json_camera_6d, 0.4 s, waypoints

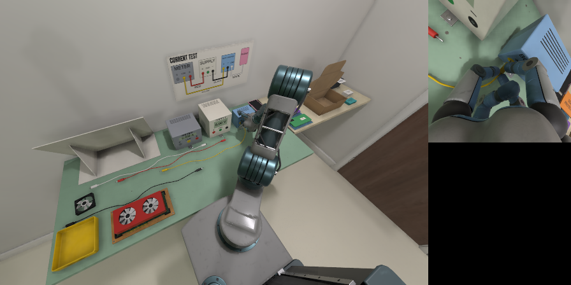R 192 -101 958, -23 15 96, 90 -34 27, 1, tips 0 -12 159, 26 0 156, 0 7 156, 24 0 99. Base. Head -28 51. Camera 737, 0 -62 -78
{"arm": {"position": [0.192, -0.101, 0.958], "rotation": [-0.367, -0.929, 0.055, 0.901, -0.340, 0.268], "gripper": 0.001, "thumb": [0.000, -0.012, 0.159], "index": [0.026, 0.000, 0.156], "middle": [0.000, 0.007, 0.156], "ring": [0.024, 0.000, 0.099]}, "base": [0.000, 0.000, 0.000], "head": [-0.482, 0.897]}

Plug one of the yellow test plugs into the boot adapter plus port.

{"arm": {"position": [0.190, -0.105, 0.962], "rotation": [-0.352, -0.936, 0.006, 0.901, -0.337, 0.271], "gripper": 0.000, "thumb": [0.000, -0.002, 0.153], "index": [0.026, 0.000, 0.156], "middle": [0.000, 0.001, 0.153], "ring": [0.024, 0.000, 0.099]}, "base": [0.000, 0.000, 0.000], "head": [-0.480, 0.897]}
